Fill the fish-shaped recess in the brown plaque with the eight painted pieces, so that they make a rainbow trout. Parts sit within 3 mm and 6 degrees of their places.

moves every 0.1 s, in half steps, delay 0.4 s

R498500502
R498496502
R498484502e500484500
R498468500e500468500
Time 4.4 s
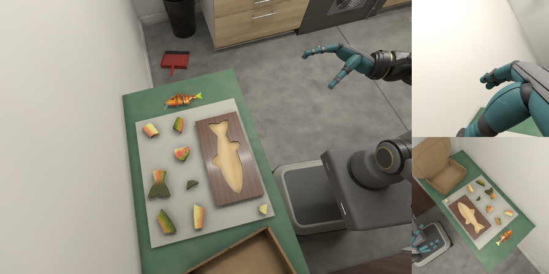C567 R560609338410515460458493591080t513490603i518589604m503590605e633613258

R498450500e500452500
R498438500e500446500
R498436502e500444500
R498440502e500444502
R498444502e500446500
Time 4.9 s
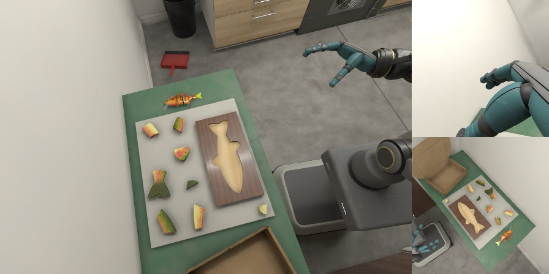C567 R560607338410515460458493591080t513490603i518589604m503590605e633611258

R498446502e500448500
R498448500e500450500
R498452502e500450500
R498452500e500450500
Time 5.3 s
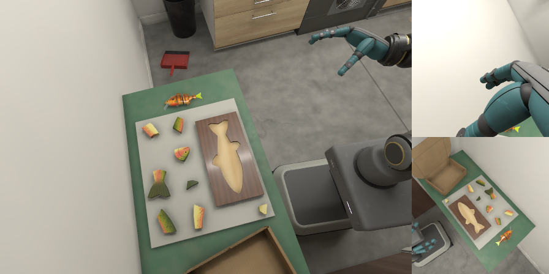C567 R560597338410515460458493591080t513490603i518589604m503590605e633601258

R498456502e500448500
R498464500e500452498
hold
hold
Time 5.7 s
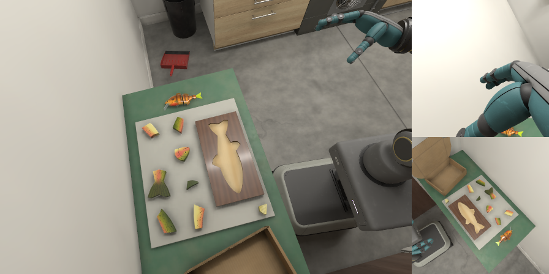C567 R560587338410515460458493591080t513490603i518589604m503590605e633592258

hold
R498498502
hold
hold
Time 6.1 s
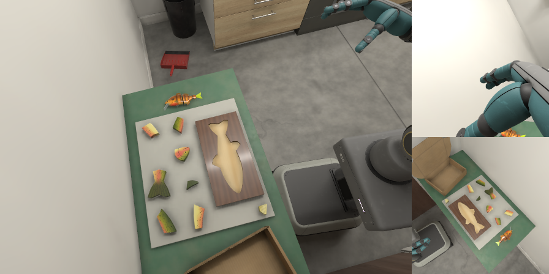C567 R560580338410515460458493591080t513490603i518589604m503590605e633584258

B501500500
B508500503
B522499508
B538499513
B551499517
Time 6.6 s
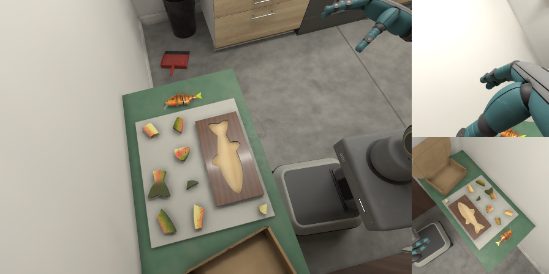C567 R560580338410515460458493591080t513490603i518589604m503590605e633584258

B559500520
B561500521
B557499520
B549499517
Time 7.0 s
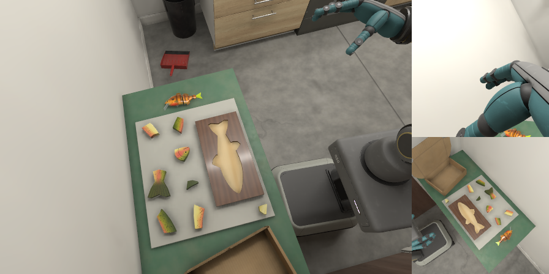C567 R552580335411515458456493590080t513490603i518589604m503590605e626584257

B536499512
B520500507
hold
hold
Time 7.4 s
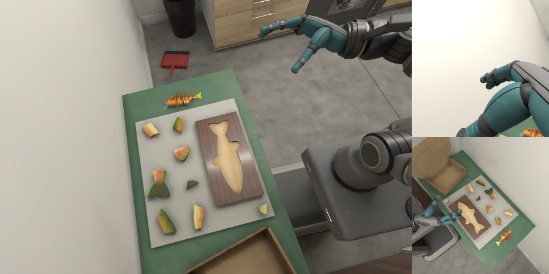C567 R526580326413515453451493587080t513490603i518589604m503590605e605584252

hold
hold
hold
Rm500499500
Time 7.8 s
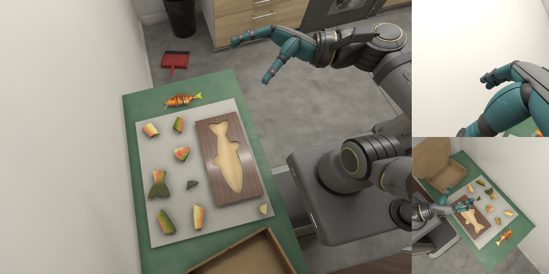C567 R515580322414515451449493586080t513490603i518589604m503590605e596584250

Ri498500500m500484499
Ri496500500m500463488
Ri496500500m501452468
Ri497500500m502463463
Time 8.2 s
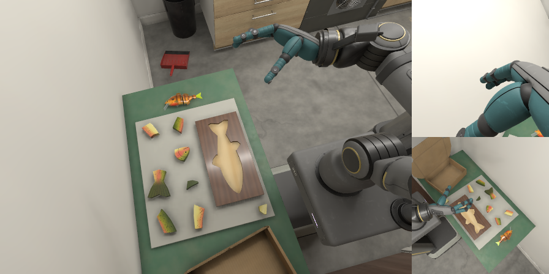C567 R516580322414515451449493586080t513490603i518589604m503590605e596584250

Rm502482471
Rm501495487
Rm500498494
Rm500500496
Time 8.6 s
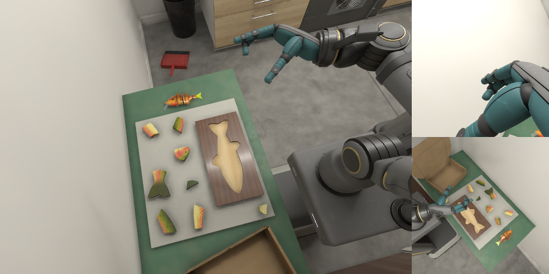C567 R516580322414515451449493586069t513490603i515589604m504554594e596584250

R492508499500498498500t500506501i499495501
R484520497502494496500t500511501i499489501
R468540493505488490500t500512501i500488501
R455560490507482487500t500513500i500487500
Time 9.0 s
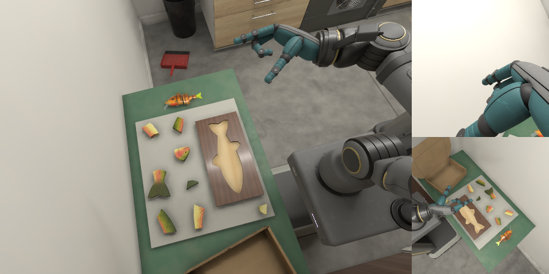C567 R516580322414515451449493586060t513489603i513589604m505536566e596584250

R439580485512476483500t500504501i500496501e488466549
R427596481514472479500t501516500i501484500m500500498e480460565
R418606479516470477500t500504500i500497500m500500499e475456580
R414612476518468478500t500513499i501488499m500500499e472456594
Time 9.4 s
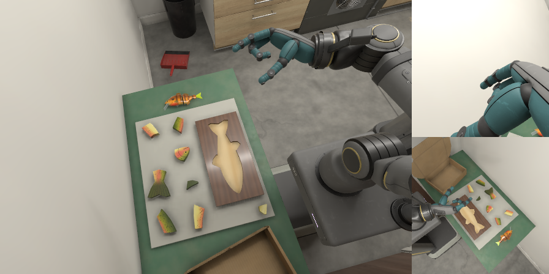C567 R514583321416517448447493584046t513499605i513579605m505537563e597583251

R414614474520468480500t499497499i499504499m500500501
R416614474520468480500
R416614474522468482500
R416614476522468482500i500503500
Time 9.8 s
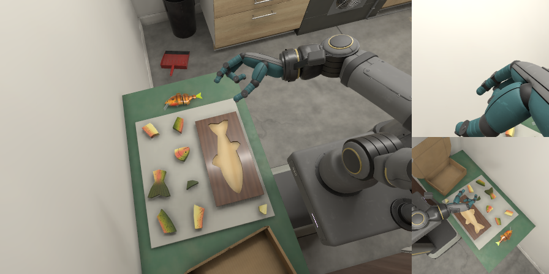C567 R503599318428531438434494575027t513511605i513566606m505537562e594576262

R414614474524468484500
R414612474524468484500
R416614472525470484500
R416612474527470486500
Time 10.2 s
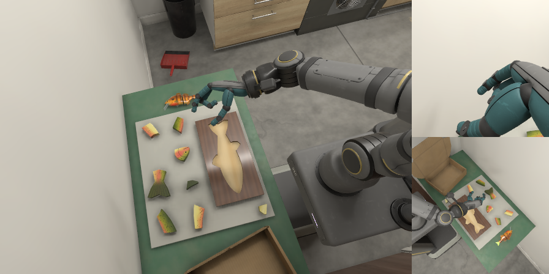C567 R489619313445546430420495559031t512509604i512569605m505537562e588570282

R416614472527470488500
R414616474527470490500
R416618472527470490500
R416618472529470493500
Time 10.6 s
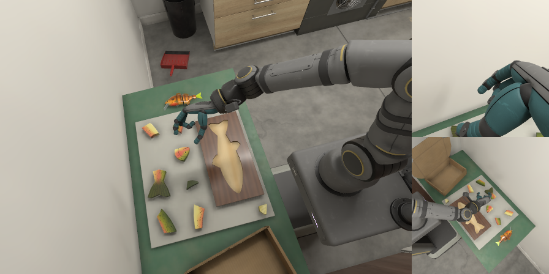C567 R476639308464560428409496542032t512508604i513570605m505537562e579573309

R418618471529470493500
R420616471529470495500
R426610473526474496500
R436600476524476498500
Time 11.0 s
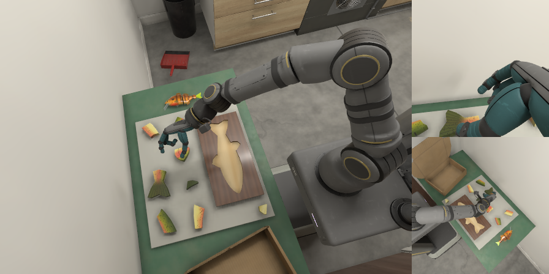C567 R462659304482572433403497523032t512508604i513570605m505537562e561586323

R450580479520482500500
R465560485514488499500
R479538490508494501500
hold
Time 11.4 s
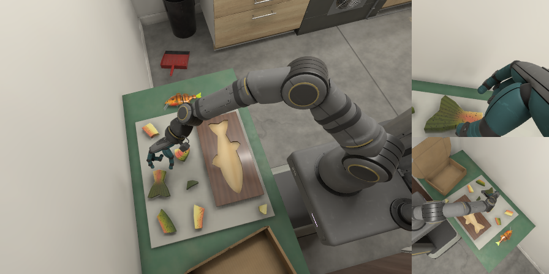C567 R449679299496582443400498504032t512508604i513570605m505537562e543602320

hold
hold
R500502500t500501500i500499500
R500514496
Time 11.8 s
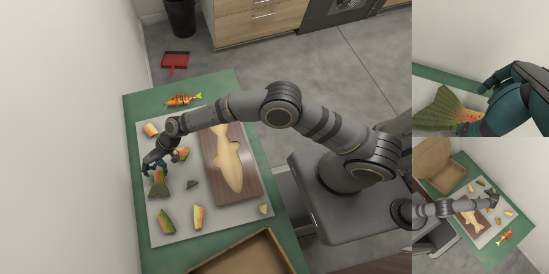C567 R442691296502587451400499495032t512508604i513570605m505537562e535613316

R501528492
R503538488
R503542488502500500500
R503536492
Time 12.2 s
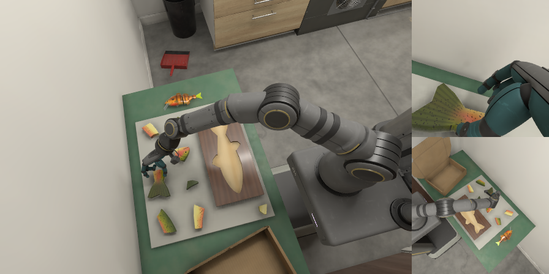C567 R441692296501587451400499495032t512508604i513570605m505537562e534614316

R500528496
R500516500
hold
hold
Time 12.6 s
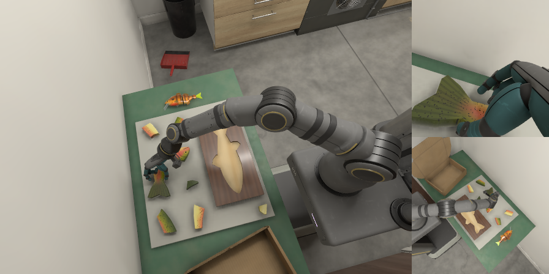C567 R442699294501588452400499495031t512509604i513569605m505537562e533617316

hold
R500500500t500503500i500497500
Rt500509500i500491500
Rt500512500i500488500
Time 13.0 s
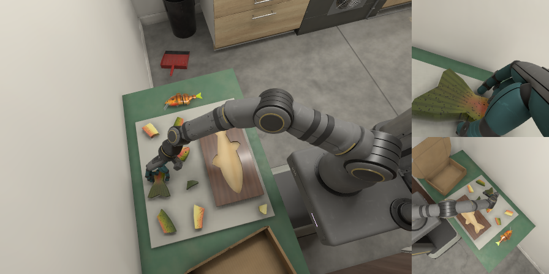C567 R442702294501588452400499495031t512509604i513569605m505537562e533620316

R500500500t500509500i500491500
Rt501504500i501496500m500500499
Rt501508498i501492498m500500497
Rt501514496i502486496
R500498500t501514497m500500497
R502488500500502500500t501516496i502485496m500500497
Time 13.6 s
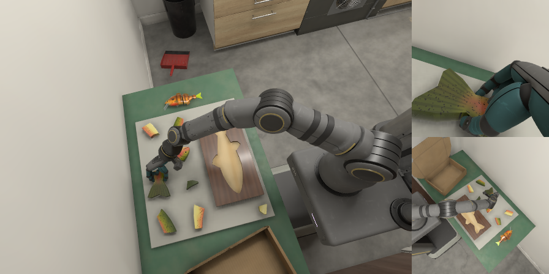C567 R442702294501588452400499495019t512517604i513561605m505537562e533620316

R504474502500506500500i502485496
R513464509500518500500t501517496m500500497
R527462516500534500500i501484496
R542466526498552500500m500500498
R551472533500566500500t502517496m500500498
R559478537500574498500m500500498
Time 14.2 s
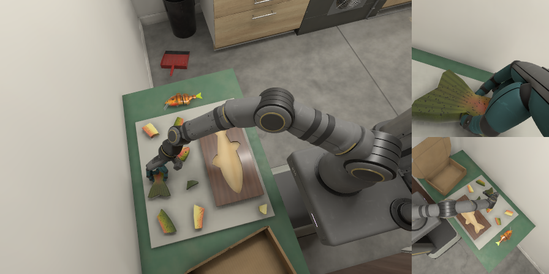C567 R442701294501588452400499496017t513519604i513559605m505537558e533618316

R561482538500576498500
R561484536500576500500
R559486535500578500500m500501499
R559488535502578500500
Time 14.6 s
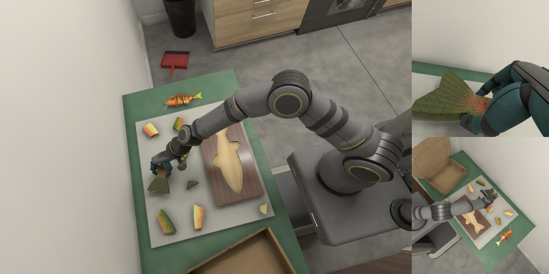C567 R446695297490587452401498517017t512519604i512559605m505537555e541607322

R557490535502578500500e507482495
R557494535502578500500e497488490
R555494535500580500500e491494485
R555496535500580500500e485498483
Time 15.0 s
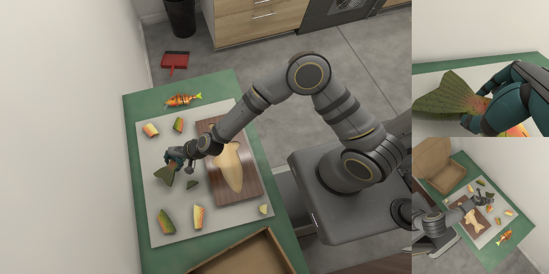C567 R457692304469587463423499563017t513519604i512560605m505537554e550605332

R553496535500580500500
R553498533500580498500
R553500533500580498500
R553500533500580498500
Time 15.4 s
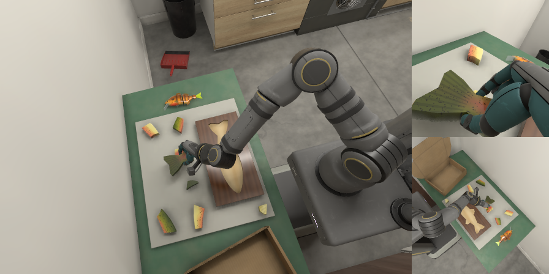C567 R467690311455587481459499591017t513519604i512560605m505538553e551602331

R551500535502580500500e479520492
R551500535502580500500e480526496
R549502536500580500500
R549504536500580500500
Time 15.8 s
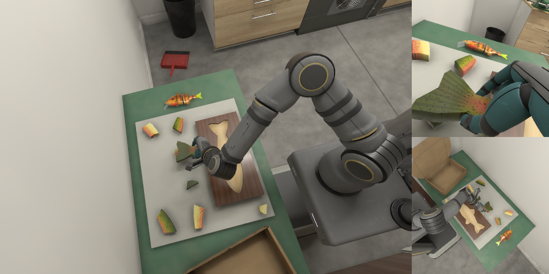C567 R477690318452588503505499600017t513519604i512560605m505538553e548602328

R549506536500580500500
R549508536500578498500t500516496i503483495
R549508536500576498500
R543510534500570498500e497530516
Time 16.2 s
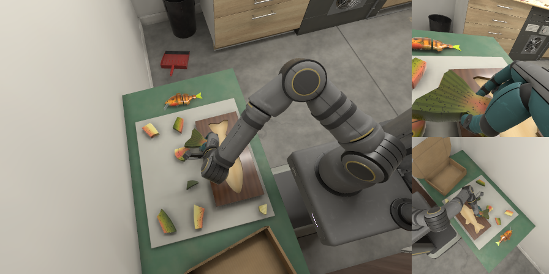C567 R486689325459587525550499587017t513519604i512560605m505538553e546605328

R538512527502562500500e498530518
R528516521502548500500
R521516516502534500500
R511512509500518500500
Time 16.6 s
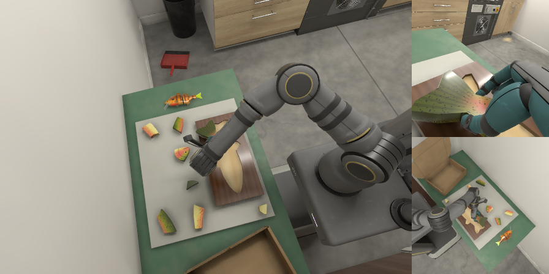C567 R495690331475588541584499555017t512519604i513559605m505538553e544609328

hold
hold
hold
Rt503517496
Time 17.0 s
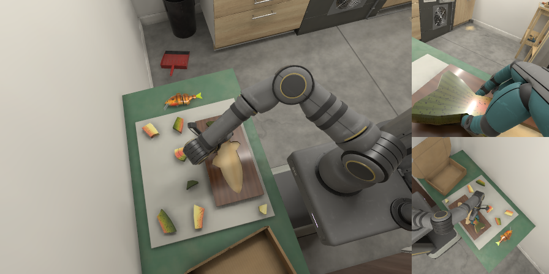C567 R501693336489587547597498526017t511519604i513559605m505538553e543614331

R498504498506502503500
R498510498510504505500
R498514496513506507500
R498514498
R498514500
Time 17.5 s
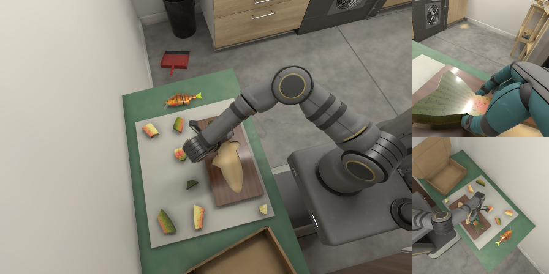C567 R502694336490587548597499523017t511519604i513559605m505538553e544615331

R500512500
R500512500
R500510498
R500512500
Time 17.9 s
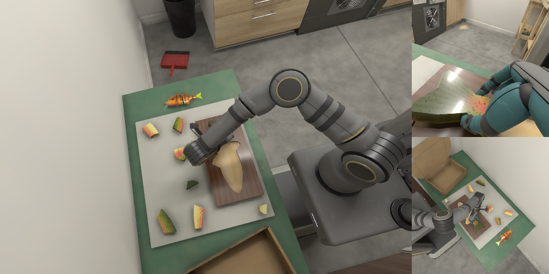C567 R502696336489584553598500520017t512519604i513559605m505538553e542616330

hold
hold
hold
hold
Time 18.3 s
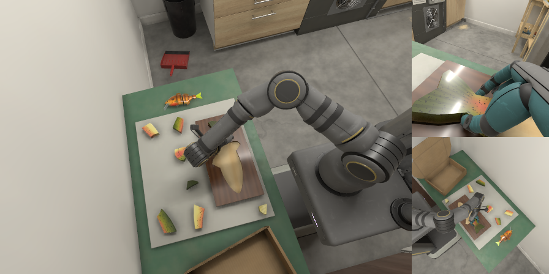C567 R502698336489584553598501520017t512519604i513559605m505538553e541617330

R500498498500498500500
R500498498498498500500
R498498500492498497500
R498500502490500495500
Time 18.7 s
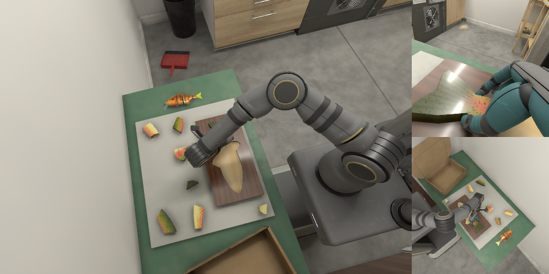C567 R502699336489584553598501520017t512519604i513559605m505538553e541618330

R498502502
R500502502496500498500
hold
hold
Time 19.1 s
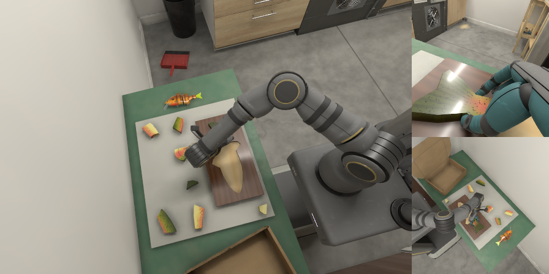C567 R502699336488585552598500521017t512519604i513559605m505538553e541618330

Rt501515497i501486497
R500504500t501506499i501494499
Rt500499500i500501500
hold
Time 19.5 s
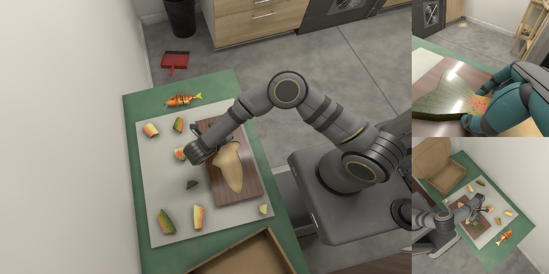C567 R502699336490587549598500521017t513519604i513559605m505538553e542618330

R500502502t499498500i500501500
R498498500t499497500i500501500
R496482498500496500500t499494500i500504500
R493464489502490500500t499492500i500506500m500499504
